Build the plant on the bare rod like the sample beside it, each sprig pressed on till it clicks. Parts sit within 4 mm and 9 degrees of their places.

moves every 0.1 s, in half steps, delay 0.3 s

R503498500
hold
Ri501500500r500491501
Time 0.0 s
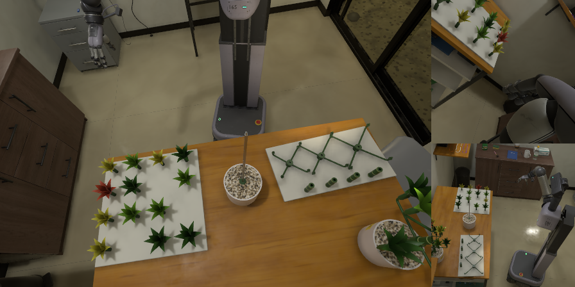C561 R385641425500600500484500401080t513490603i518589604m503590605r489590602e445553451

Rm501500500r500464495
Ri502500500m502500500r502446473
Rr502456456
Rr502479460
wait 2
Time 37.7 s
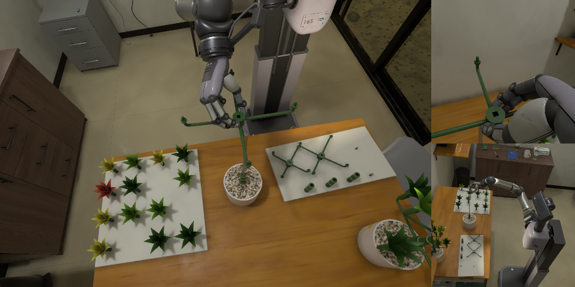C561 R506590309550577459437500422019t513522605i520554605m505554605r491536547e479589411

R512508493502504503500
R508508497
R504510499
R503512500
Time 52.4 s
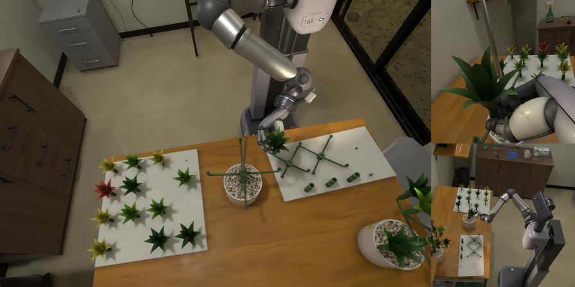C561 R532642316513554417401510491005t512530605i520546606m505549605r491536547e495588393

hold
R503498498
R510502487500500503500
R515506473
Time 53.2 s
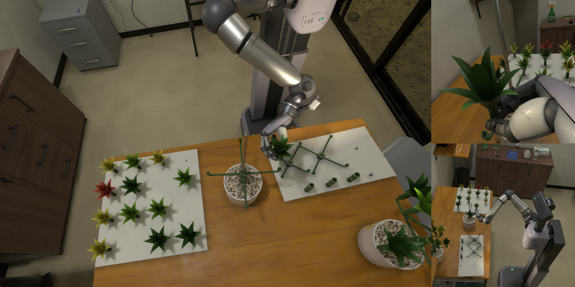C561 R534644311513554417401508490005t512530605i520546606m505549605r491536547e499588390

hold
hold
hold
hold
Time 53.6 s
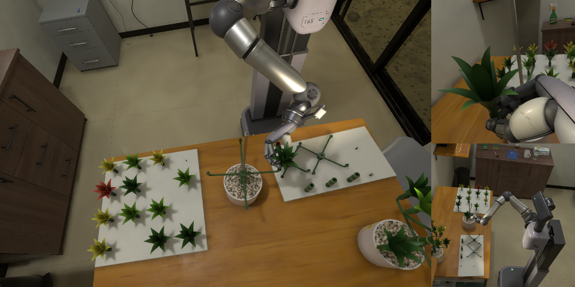C561 R536645308512554416401507490005t512530605i520546606m505549605r491536547e502589387

hold
hold
hold
R501498504
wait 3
R503502500
R502504499
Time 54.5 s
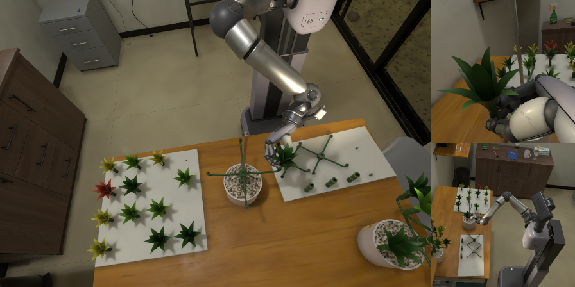C561 R536646308512554416401507490005t512530605i520546606m505549605r491536547e503589387

R503508500
R503508500
R504508502
R501508502
R501510502
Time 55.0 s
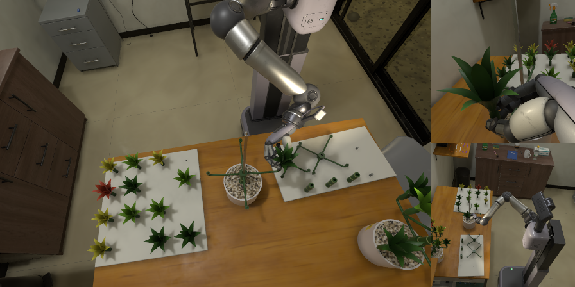C561 R536647307512554416401507490005t512530605i520546606m505549605r491536547e503589387

R501512502
hold
R503508500500498500500
hold
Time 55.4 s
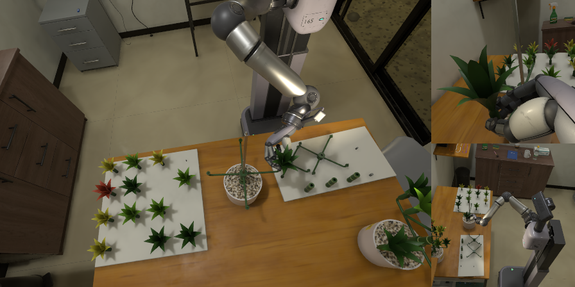C561 R536648307512553416401507490005t513529605i520546606m505548604r491536547e503590386

hold
R503500500
hold
Rt501514495
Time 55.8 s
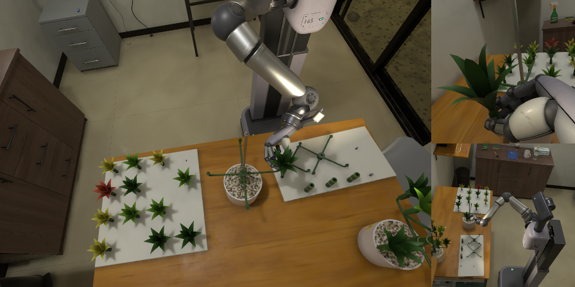C561 R536650307512553416401507490006t513529605i520546606m505549605r491536547e503591386

R503500510t502521492i498490496m500493497r500500501
R502504516t502522491i498489496m500492497
R503512513m500491496e497512500
R505516506i497489496
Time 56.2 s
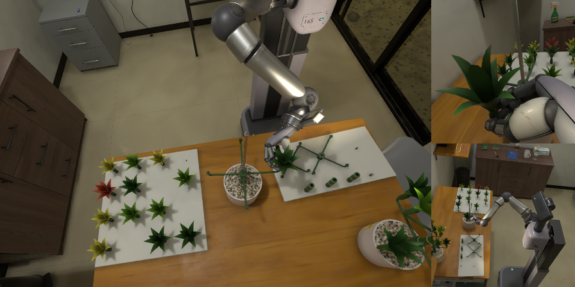C561 R536650307512553416401507490006t512529605i520546606m505549605r491536547e503591386

R506522501
R508524497
R508524497
R506524498
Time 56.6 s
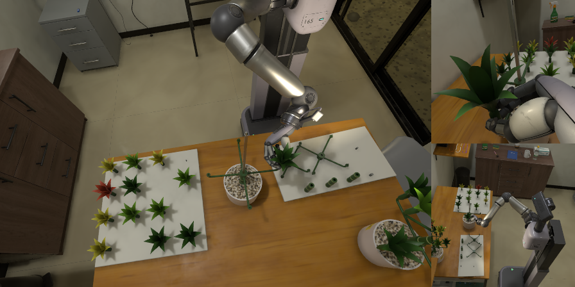C561 R537651309512553416401507490006t512529605i520546606m505549605r491536548e503592386

R505522496
hold
R503518495
hold
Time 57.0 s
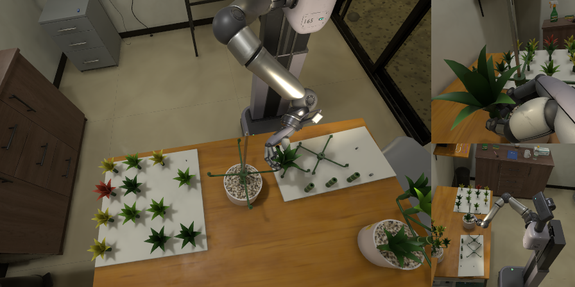C561 R537653309512552416401506490006t512530605i520546606m505550605r491536548e504593385

hold
hold
hold
hold
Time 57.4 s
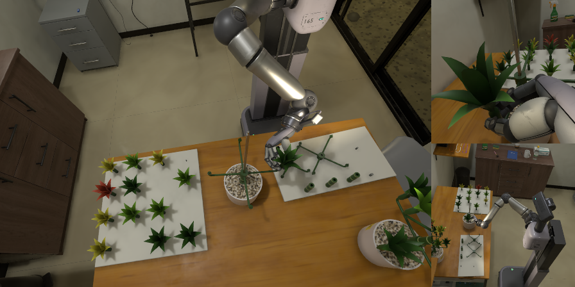C561 R537654309512552416401506490005t514529605i520545606m505550605r491536548e505593385

hold
hold
Rt499521491i498490496r500500499
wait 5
Rt498521491i498491496
hold
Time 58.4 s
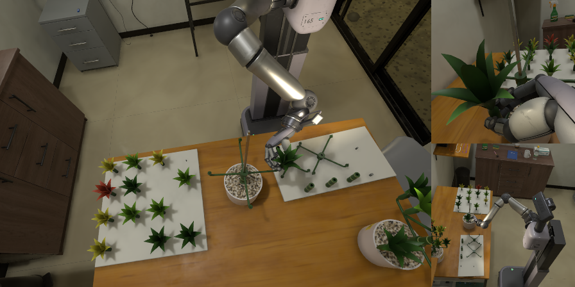C561 R537654309512552416401506490005t514530604i521545606m505550605r491536547e505593385

hold
hold
Rt497520491i497492497
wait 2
Rt498517493m499488495
Rt503505498i499497499m500497499
